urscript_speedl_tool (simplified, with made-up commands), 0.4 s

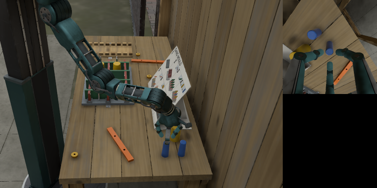R 157 941 1003, 0 100 0, -92 0 -39, 39, tips 0 -28 152, 24 14 152, -24 14 153. Base. Camera 1054, 3 58 82, 100 -5 0

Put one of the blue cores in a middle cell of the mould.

speedl(in_tool([-0.001, -0.003, 0.010, 0.00, 0.00, 0.00]), a=5)
rq_move(187)
set_thumb([0.000, 0.000, 0.000])
set_index([0.000, 0.000, 0.000])
set_middle([0.000, 0.000, 0.000])
set_base([0.000, 0.000, 0.000])
